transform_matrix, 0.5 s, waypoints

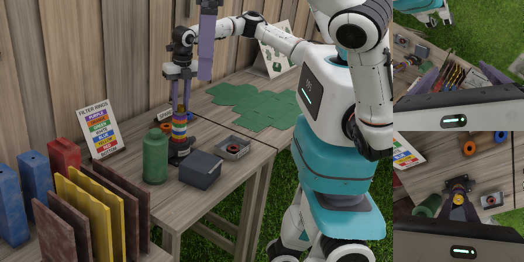R 500 -294 211, 0 -1 -100, -90 -43 0, 31. L 448 240 573, 0 0 -100, 0 100 0, 128. Base. Camera 477 962 822, -3 -87 -49, -100 0 6
right matrix: 0.427 -0.904 0.002 0.500 -0.904 -0.427 -0.006 -0.294 0.006 0.001 -1.000 0.211; gripper: 0.031
left matrix: -1.000 0.000 0.001 0.448 0.000 1.000 0.001 0.240 -0.001 0.001 -1.000 0.573; gripper: 0.128
base: 0.000 0.000 0.000

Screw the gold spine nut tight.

right matrix: 0.147 -0.989 0.000 0.500 -0.989 -0.147 -0.003 -0.293 0.003 0.000 -1.000 0.211; gripper: 0.001
left matrix: -1.000 0.000 0.001 0.448 0.000 1.000 0.000 0.240 -0.001 0.000 -1.000 0.573
